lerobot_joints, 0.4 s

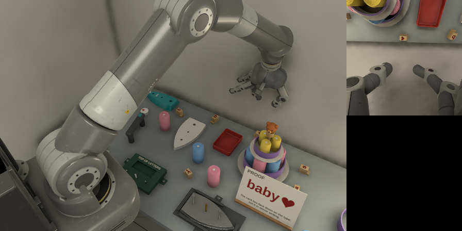R joints 4 48 3 80 -9 49 -122, 761 -2 217, 19 7 -98, -25 97 3, 39, tips 0 -35 176, 30 120 161, 0 27 178, -30 120 161. Torso joints 877. Base. Camera -18 -474 996, 43 57 -70, 77 -64 -5
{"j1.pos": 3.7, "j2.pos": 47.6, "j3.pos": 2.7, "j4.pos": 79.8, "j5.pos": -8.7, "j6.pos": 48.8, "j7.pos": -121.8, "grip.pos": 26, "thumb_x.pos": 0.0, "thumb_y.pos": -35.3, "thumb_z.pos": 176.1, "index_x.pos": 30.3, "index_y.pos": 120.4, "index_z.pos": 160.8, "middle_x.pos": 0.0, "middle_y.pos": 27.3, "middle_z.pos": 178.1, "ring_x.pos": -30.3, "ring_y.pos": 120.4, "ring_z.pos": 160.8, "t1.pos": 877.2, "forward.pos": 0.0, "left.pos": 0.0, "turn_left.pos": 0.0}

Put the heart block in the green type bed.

{"j1.pos": 3.8, "j2.pos": 47.8, "j3.pos": 2.7, "j4.pos": 79.8, "j5.pos": -8.7, "j6.pos": 48.6, "j7.pos": -121.8, "grip.pos": 24, "thumb_x.pos": 0.0, "thumb_y.pos": -30.3, "thumb_z.pos": 175.1, "index_x.pos": 30.3, "index_y.pos": 124.6, "index_z.pos": 156.6, "middle_x.pos": 0.0, "middle_y.pos": 28.7, "middle_z.pos": 178.2, "ring_x.pos": -30.3, "ring_y.pos": 124.6, "ring_z.pos": 156.6, "t1.pos": 837.5, "forward.pos": 0.0, "left.pos": 0.0, "turn_left.pos": 0.0}
